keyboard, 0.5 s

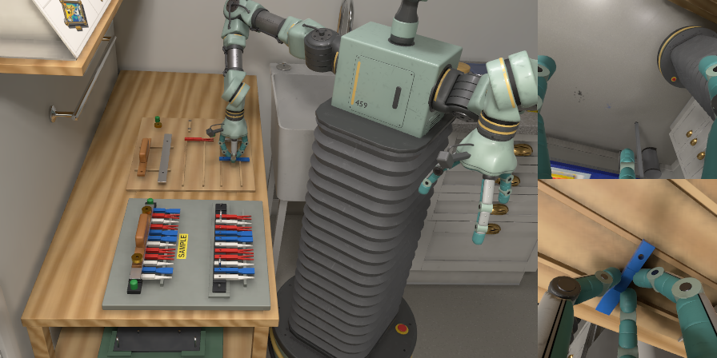R -51 988 1545, 0 100 0, -8 0 100, 14, tips 0 -16 147, 12 8 146, -12 8 146. L 390 558 756, 0 100 0, -81 0 59, 142, tips 0 82 147, 71 -41 147, -71 -41 147. Base. Camera 1818, 4 57 82, 100 -7 0

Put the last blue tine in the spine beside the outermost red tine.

R> d3 r31 s45 l2 x14 index -2 0 -1 middle 2 1 -2
